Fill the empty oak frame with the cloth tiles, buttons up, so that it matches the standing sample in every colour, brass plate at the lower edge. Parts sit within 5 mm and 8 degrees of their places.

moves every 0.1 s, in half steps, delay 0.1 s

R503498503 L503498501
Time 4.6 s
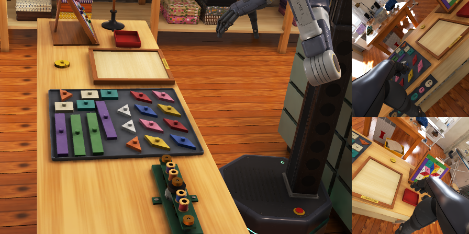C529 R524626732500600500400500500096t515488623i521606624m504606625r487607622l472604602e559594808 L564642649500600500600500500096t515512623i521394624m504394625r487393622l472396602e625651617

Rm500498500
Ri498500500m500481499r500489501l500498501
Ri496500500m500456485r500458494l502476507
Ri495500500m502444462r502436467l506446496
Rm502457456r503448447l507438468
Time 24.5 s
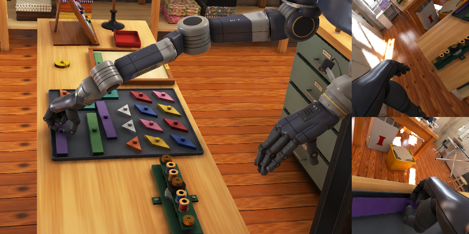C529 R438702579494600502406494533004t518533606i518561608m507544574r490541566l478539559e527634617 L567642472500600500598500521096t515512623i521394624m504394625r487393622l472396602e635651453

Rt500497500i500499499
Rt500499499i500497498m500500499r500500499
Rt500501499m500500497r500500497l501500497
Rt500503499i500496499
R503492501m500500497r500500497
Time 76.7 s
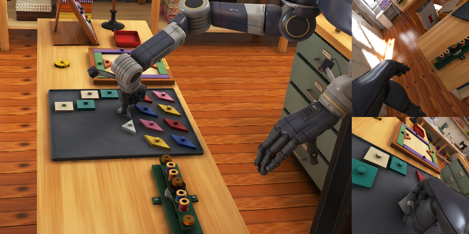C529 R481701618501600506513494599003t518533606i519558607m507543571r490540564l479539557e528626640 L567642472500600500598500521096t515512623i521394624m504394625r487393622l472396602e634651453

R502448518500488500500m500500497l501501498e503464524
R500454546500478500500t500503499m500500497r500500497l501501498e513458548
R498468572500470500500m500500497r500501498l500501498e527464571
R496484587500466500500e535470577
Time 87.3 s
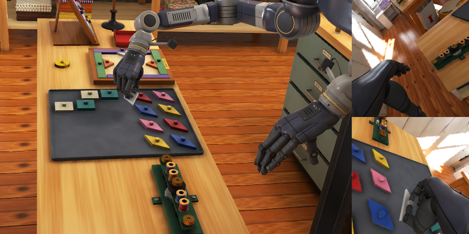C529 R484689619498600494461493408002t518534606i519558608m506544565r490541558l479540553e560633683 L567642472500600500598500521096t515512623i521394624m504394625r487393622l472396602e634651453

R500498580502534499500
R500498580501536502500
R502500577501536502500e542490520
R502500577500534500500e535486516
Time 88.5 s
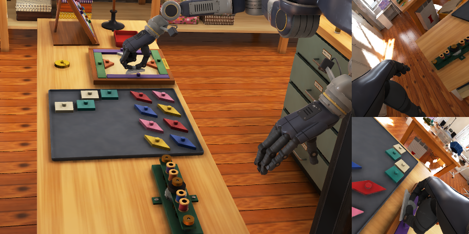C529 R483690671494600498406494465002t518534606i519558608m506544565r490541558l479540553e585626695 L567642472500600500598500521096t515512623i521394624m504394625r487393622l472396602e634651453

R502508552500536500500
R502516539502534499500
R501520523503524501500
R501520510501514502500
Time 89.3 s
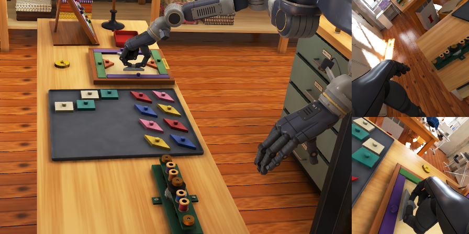C529 R483695685494600500400494499002t518534606i519558608m506544565r490541558l479540553e586622695 L567642472500600500598500521096t515512623i521394624m504394625r487393622l472396602e634651453

hold
R501506504500502500500
R501514508500504500500e491502499
R502514506
R501510502
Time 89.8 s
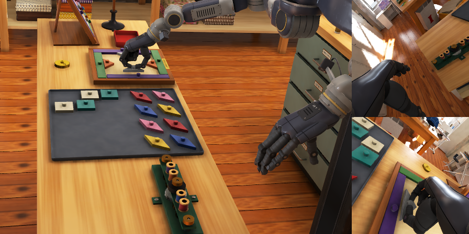C529 R483697685494600500400494500002t518534606i519558608m506544565r490541558l479540553e585623695 L567642472500600500598500521096t515512623i521394624m504394625r487393622l472396602e634651452

R502512499
R501512497
R503508497
R503504495
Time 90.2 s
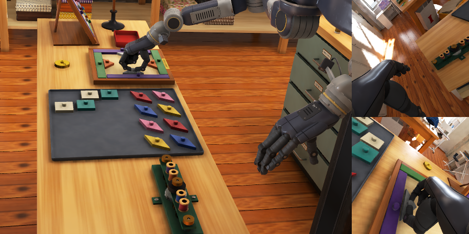C529 R482699686494600500400494501002t518534606i519558608m506544565r490541558l479540553e585624695 L567642472500600500598500521096t515512623i521394624m504394625r487393622l472396602e634651452

R503500495
R503500495i500497499
Rt500501500i500499500
Rt500499500i500501500
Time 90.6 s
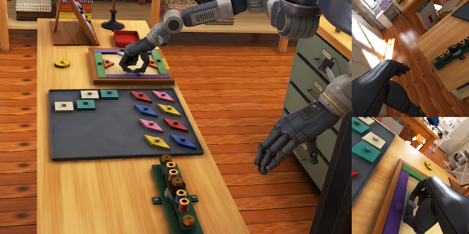C529 R483700685494600500400494500002t518534606i519558608m506544565r490541558l479540553e585624695 L567642472500600500598500521096t515512623i521394624m504394625r487393622l472396602e634651452

Rt500497501i500502500
Rt500497500i500502500
hold
R503498501t500496501i500503500
R503488501t500496501i500504500
R501474497t500496500
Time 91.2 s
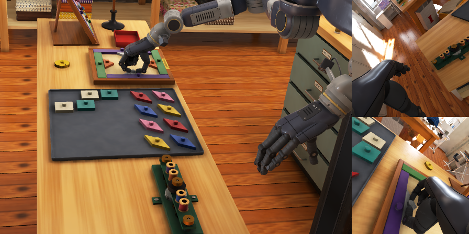C529 R483699685494600500400494500009t517529606i518562608m506544565r490541558l479540553e585624695 L567642472500600500598500521096t515512623i521394624m504394625r487393622l472396602e634651452

R496458489t500500499m500500503r500500502l500500502
R490450476t500501500i499501500m500500506r500500504l500500503e489464499
R479458448500498500500m500500506l500499503e471464495
R469476422500496500500m500500506r500500504e452474488
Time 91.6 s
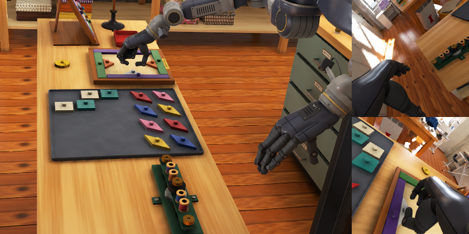C529 R481691681494600500400494500010t518529606i518564608m506543569r490541561l478540555e584619695 L567642472500600500598500521096t515512623i521394624m504394625r487393622l472396602e634651452

R462490407500496500500l500500502e440480482
R459496404l500500502e431488476
R461498405500498500500r500500502e433500473
R463500411500496500500m500500501l500500502e438506471
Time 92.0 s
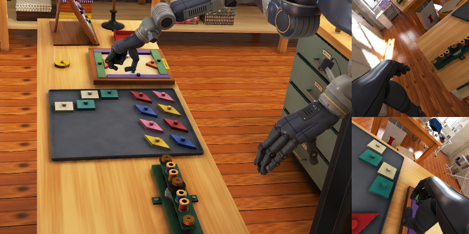C529 R472689661494600500400494498010t518529606i517565608m506543574r490541564l478540557e572615691 L567642472500600500598500521096t515512623i521394624m504394625r487393622l472396602e634651453

R470514426r500499501e445514471
R477526442499496503500r500499501e454520475
R487530464l501499501
R495528485500498500500
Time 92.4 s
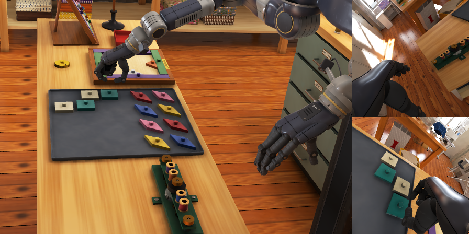C529 R465694645494600499400494495010t518529606i517565608m506543574r490540566l478540559e559618684 L567642472500600500598500521096t515512623i521394624m504394625r487393622l472396602e634651453

R501518497
hold
hold
hold
R500512500
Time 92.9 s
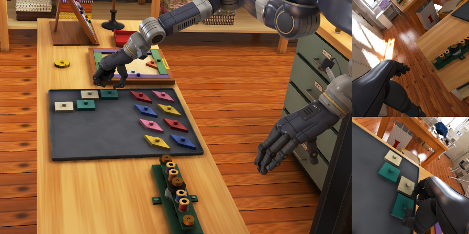C529 R465697644494600500400494495010t518529606i517565608m506543574r490540566l479539560e558620684 L567642472500600500598500521096t515512623i521394624m504394625r487393622l472396602e634651453

R500524500
R503526501
R503518501
R502508499
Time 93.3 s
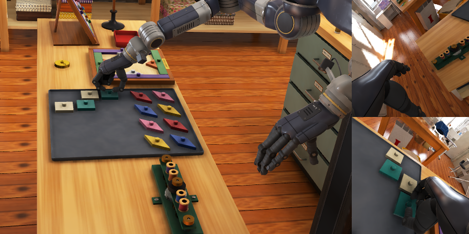C529 R465701644494600500400494495010t518529606i517565608m506543574r490540566l479539560e558623683 L567642472500600500598500521096t515512623i521394624m504394625r487393622l472396602e634651453

R502502499
Rt500504500i500495500
Rt500505501i501495500
Ri501495500
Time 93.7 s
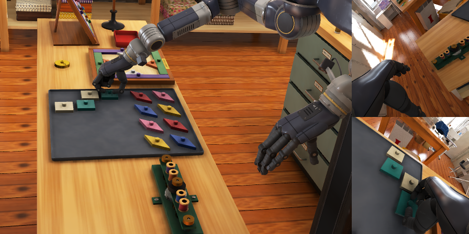C529 R465702644494600500400494495007t517531606i518563608m506543574r490540566l479539560e558624683 L567642472500600500598500521096t515512623i521394624m504394625r487393622l472396602e634651453

Ri501495500
Rt500496500i500495500
Rt500498499i500498499
Rt501501498i501497497m500500497r500500498l500501498
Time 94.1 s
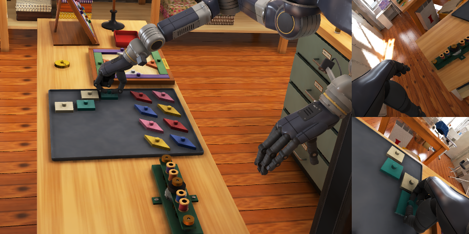C529 R465702644494600500400494495003t517533607i518559609m506543574r490540566l479539560e558624683 L567642472500600500598500521096t515512623i521394624m504394625r487393622l472396602e634651453

Ri501499498r500500497l500500497
R503498501t500504499i500498499m500500497
R502486499m500500497r500500497l500500498
R501472502t500502500i500497499m500500497r500500497l501501498e501480502
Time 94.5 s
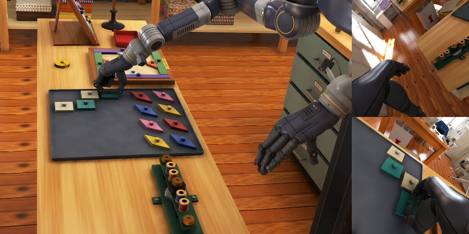C529 R465702645494600500400494495002t518533605i519558607m506543571r491540563l479539557e558624683 L567642472500600500598500521096t515512623i521394624m504394625r487393622l472396602e634651453

R502454508i500496499m500500497l501501498e504466505
R502444518m500500497r500501497l500501498
R501452548
R502470577
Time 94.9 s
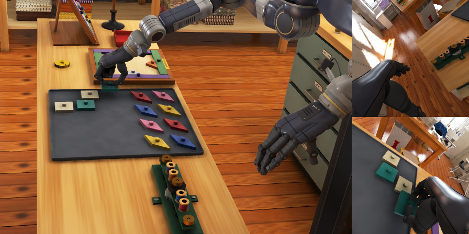C529 R465693647494600500400494495002t518534606i518558608m506543568r491540560l479540555e560618685 L567642472500600500598500521096t515512623i521394624m504394625r487393622l472396602e634651452

R501484594t500502499i501496498m500501498r499501499l500501499e534504521
R503496600e533516517
R500500599500498500500e527530512
R500502592e517532507
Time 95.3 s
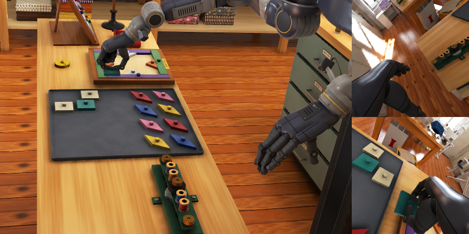C529 R465689666494600500400494495002t518534606i518558608m507544565r490541559l478541553e567618689 L567642472500600500598500521096t515512623i521394624m504394625r487393622l472396602e634651453

R502508577e511530503
R502516560e508528499
R503522535e503528497
R501522516e499520496
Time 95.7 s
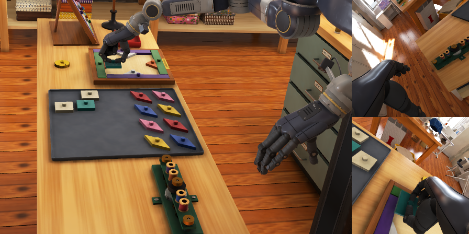C529 R465692683494600499400494494002t518534606i519558608m507544565r490542559l478541553e570625690 L567642472500600500598500521096t515512623i521394624m504394625r487393622l472396602e634651453

R501514504e497510497
Re497502499
hold
hold
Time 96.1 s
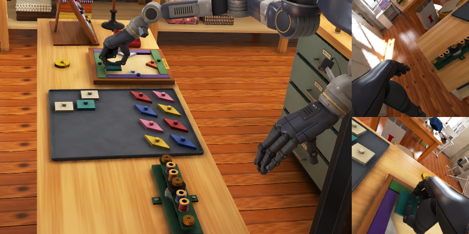C529 R465695685494600500400494494002t518534606i519558608m507544565r490542559l478541553e570628689 L567642472500600500598500521096t515512623i521394624m504394625r487393622l472396602e634651453

R505504503501500502500
R508512506
R508514506499502503500
R505512503
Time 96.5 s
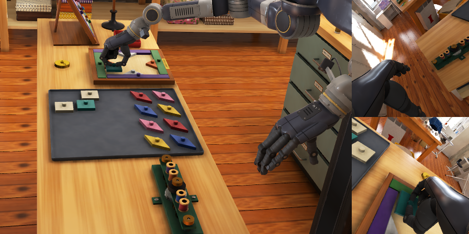C529 R466696686494600500400494494002t518534606i519558608m507544565r490542559l478541553e570629689 L567642472500600500598500521096t515512623i521394624m504394625r487393622l472396602e634651453

R502510499500500500500
R502510499
R499508496
R498504494
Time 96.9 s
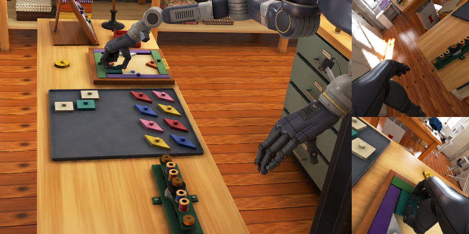C529 R466699686493600499400493494002t518534606i519558608m507544565r490542559l478541553e571631689 L567642472500600500598500521096t515512623i521394624m504394625r487393622l472396602e634651453

R498500494
R499500496i500497498
Rt500501500i500499500
Rt500499500i500501500
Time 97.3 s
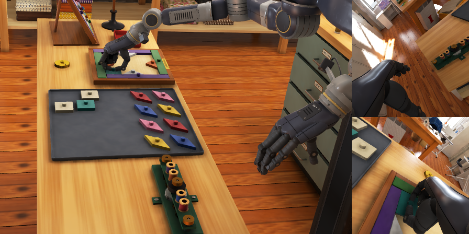C529 R465700685493600499400493494002t518534606i518558608m507544565r490542559l478541553e570632689 L567642472500600500598500521096t515512623i521394624m504394625r487393622l472396602e634651453

Rt500497500i500502500
Rt500497501i500503500
Rt500498500i500502500
R502498499t500496500i500504500
R502488499t500495500
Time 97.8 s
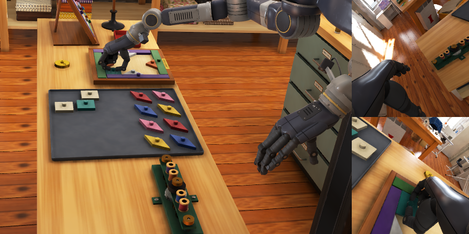C529 R465700685493600499400493494007t517531606i518561608m507544565r490542559l478541553e570632689 L567642472500600500598500521096t515512623i521394624m504394625r487393622l472396602e634651453

R501476497e497480503
R498460492t500500501i499502499m500499503r500500502l500499502
R491450480500502500500t500502500m500500506r500498503l500498504
R480458452500504500500m500500506r500498504l500499503
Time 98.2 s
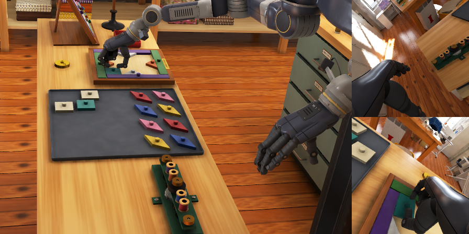C529 R465695684493600500400493494012t517527606i518564608m507544565r490541559l478541554e570628689 L567642472500600500598500521096t515512623i521394624m504394625r487393622l472396602e634651453

R468474426500506500500m500500506r500498503
R460488414500506500500r500500502l501500502e447464473
R458494408500506500500r500500502
R458496408500506500500
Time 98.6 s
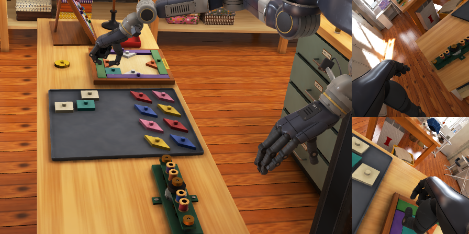C529 R458689670493600500400493498010t517529606i517565607m507544573r490539563l478540557e562620686 L567642472500600500598500521096t515512623i521394624m504394625r487393622l472396602e634651453

R458498408500506500500r500500502l500500501
R459498410500506500500m500500501e439490448
R460498408501506502500i500499500r500501501l500499501e439490442
R460498408501506502500r500501501e443498439
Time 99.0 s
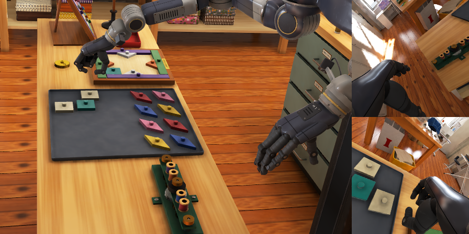C529 R448689650494600500400494503010t517529606i517565607m507544574r490539565l478540559e549617676 L567642472500600500598500521096t515512623i521394624m504394625r487393622l472396602e634651453

R458498408500506500500e444500430
R459498412500506500500
R462502415500506500500
R469514430500506500500
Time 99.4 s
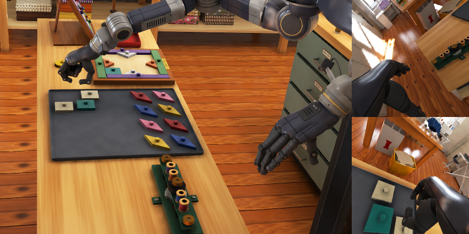C529 R439689630494600500400494507010t517529606i518564607m507543574r490540566l478539559e536617661 L567642472500600500598500521096t515512623i521394624m504394625r487393622l472396602e634651453

R477526448500506500500
R488530470501506502500
R496528489
R499516498
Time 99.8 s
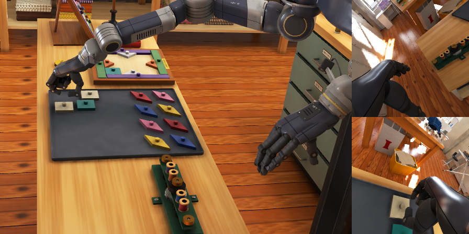C529 R433694618494600501401494512010t517529606i518564607m507543574r490540566l478539559e530622649 L567642472500600500598500521096t515512623i521394624m504394625r487393622l472396602e634651453

hold
R503500501
hold
hold
hold
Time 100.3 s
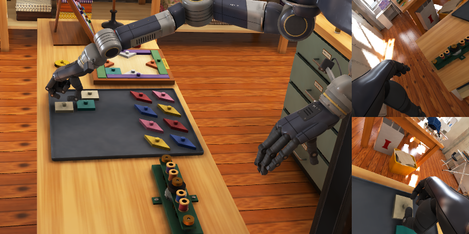C529 R433697617494600501401494512010t517529606i518564607m507543574r490540566l478539559e530623648 L567642472500600500598500521096t515512623i521394624m504394625r487393622l472396602e634651453

hold
R503498503
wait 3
R504512499
R504524499
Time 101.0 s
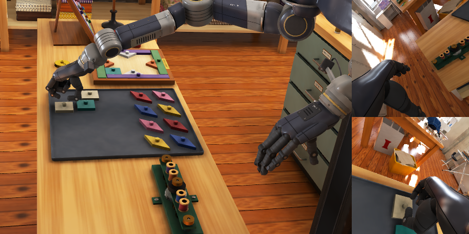C529 R433697618494600501401494512010t517529606i518564607m507543574r490540566l478539559e530623648 L567642472500600500598500521096t515512623i521394624m504394625r487393622l472396602e634651453

R502526499
R503518501
R502508499
R503500501
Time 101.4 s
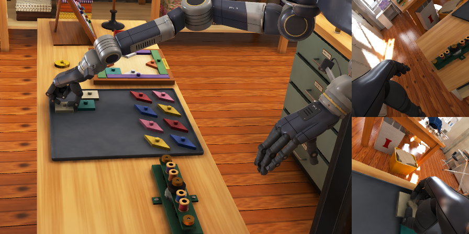C529 R433702617494600501401494512010t517529606i518564607m507543574r490540566l478539559e530626647 L567642472500600500598500521096t515512623i521394624m504394625r487393622l472396602e634651453

R503500501e496496493
Rt500504500i500496500
Rt500504501
Ri500495500
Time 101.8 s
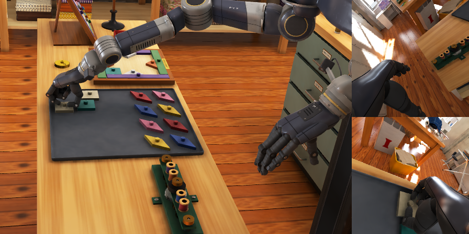C529 R433702617494600501401494512009t517530606i518564607m507543574r490540566l478539559e530626646 L567642472500600500598500521096t515512623i521394624m504394625r487393622l472396602e634651453

Rt500503500i500495500
Rt500502500i501495500
Rt500498500i500499500
Rt500500499i500498498m500500498r500500499l501500499
Ri500498498m500500497r500500497l501500497
R503498501t501503499i501496499
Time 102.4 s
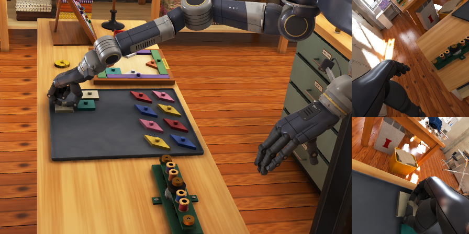C529 R433702617494600501401494512004t517533606i518559608m507543574r490540566l478539559e530626646 L567642472500600500598500521096t515512623i521394624m504394625r487393622l472396602e634651453

R503486501m500500497r500500497
R503470501t500503499m500500497r500500497l500500498
R509454508t500504499m500500497l500501498
R518444515i500496498m500500497r500500497l500501498
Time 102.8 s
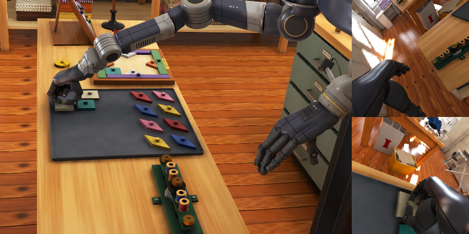C529 R433699617494600501401494512002t518533606i519558608m507544570r490540562l479539556e530624647 L567642472500600500598500521096t515512623i521394624m504394625r487393622l472396602e634651453

R536452539m500500497r500501498l500501498
R556470562e538462574
R568486575499502498500e545466576
R571496578m500501499r500501499l500501499e553474573
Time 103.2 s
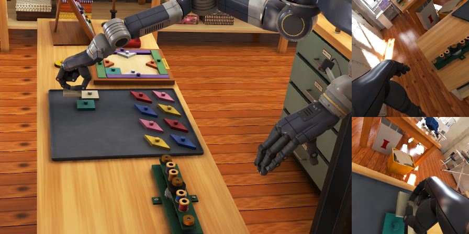C529 R440690625493600501401493512002t518533607i518558608m507544567r490541560l478540554e536616660 L567642472500600500598500521096t515512623i521394624m504394625r487393622l472396602e635651453

R571500578e558480570
R571500578e563482566
R571500576e568484560
R571500576e570488555
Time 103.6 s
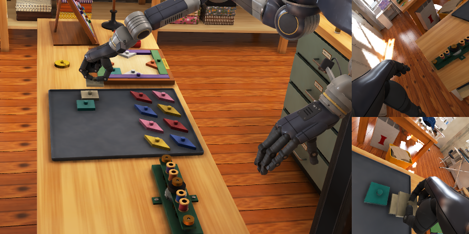C529 R456689643494600501401494513003t518533607i518558608m507545565r490542559l478541553e549610676 L567642472500600500598500521096t515512623i521394624m504394625r487393622l472396602e634651453

R571500578e572484548
R571500578e572484542
R571500576e575486537
R569498577500502500500e575482531
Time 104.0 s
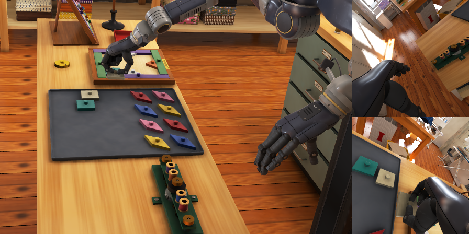C529 R473689662494600501401494513003t518533607i518558608m507545565r490542559l478541553e569606689 L567642472500600500598500521096t515512623i521394624m504394625r487393622l472396602e634651453

R571500576e573484525
R570498574e574484521
R567498573e570488515
R565502572e564492511
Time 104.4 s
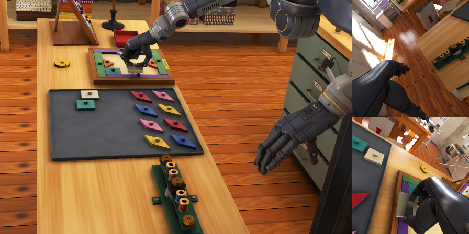C529 R486689677494600501401494514003t518533607i518558608m507545565r490542559l478541553e582603693 L567642472500600500598500521096t515512623i521394624m504394625r487393622l472396602e634651453

R557510560e555498508
R544516545e540510506
R526522528e518518505
R512524513e505512503
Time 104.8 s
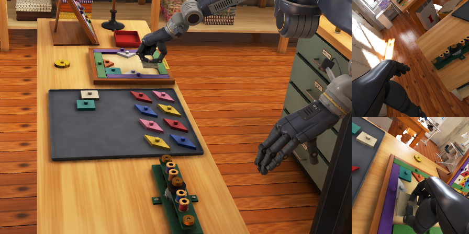C529 R498691690494600501401494514003t518533607i518558608m507545565r490542559l478541553e594603695 L567642472500600500598500521096t515512623i521394624m504394625r487393622l472396602e634651453

R506516504
R503504501500502500500
R502498499
hold
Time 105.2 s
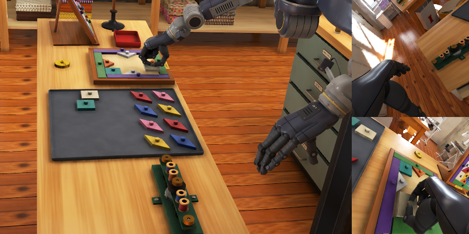C529 R499695692494600501401494514003t518533607i518558608m507545565r490542559l478541553e595605695 L567642472500600500598500521096t515512623i521394624m504394625r487393622l472396602e634651453

hold
R496504501500498500500
R493510504500496500500
R496512501
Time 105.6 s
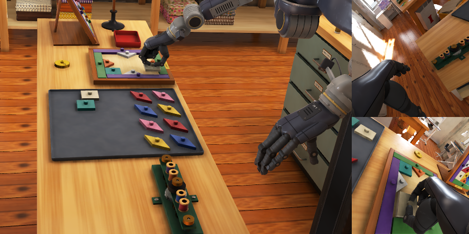C529 R499695692494600501401494514003t518533607i518558608m507545565r490542559l478541553e594606695 L567642472500600500598500521096t515512623i521394624m504394625r487393622l472396602e634651453

R500510500
R502510499
R502512499
R504508499
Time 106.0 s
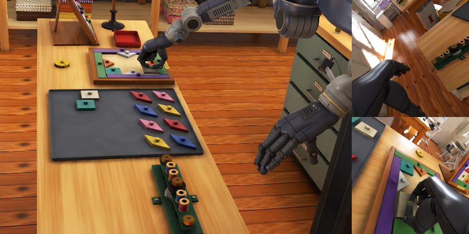C529 R498698692494600501401494513003t518533607i518558608m507545565r490542559l478541553e593608696 L567642472500600500598500521096t515512623i521394624m504394625r487393622l472396602e634651453

R505504496
R507502496
Rt500503499i500497499
R504498499t500501500i500499500
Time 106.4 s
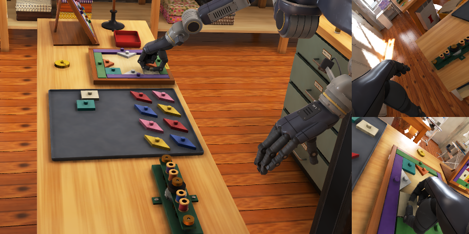C529 R499700692494600501401494513003t518533607i518558608m507545565r490542559l478541553e593609696 L567642472500600500598500521096t515512623i521394624m504394625r487393622l472396602e634651453

Rt500499500i500501500
Rt500497500i500502499
Rt500497500i500503499
hold
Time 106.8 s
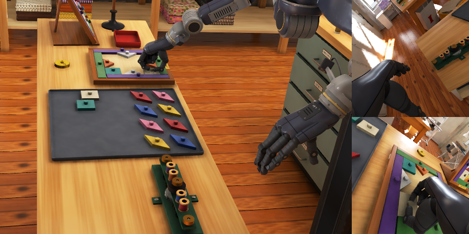C529 R499700691494600501401494513006t518531607i518560608m507545565r490542559l478541553e594609696 L567642472500600500598500521096t515512623i521394624m504394625r487393622l472396602e634651453

Rt500497500i499505500m500500501r500500501l500500501
R502488499t500499500m500499505r500500503l500500502
R501474497m500500506r500500504l501498505
R493458490500504500500m500500506e492466494
